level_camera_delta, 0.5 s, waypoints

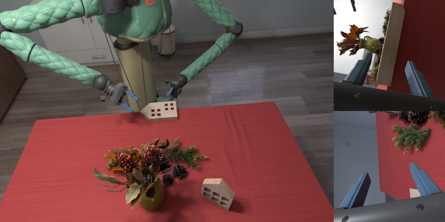R -211 826 820, 81 35 -48, -47 87 -16, 70. L -38 1033 1067, -44 0 -90, 0 100 0, 60. Camera 1049, -3 73 68, 100 5 0

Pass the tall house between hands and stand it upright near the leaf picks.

R500500500 L471500440
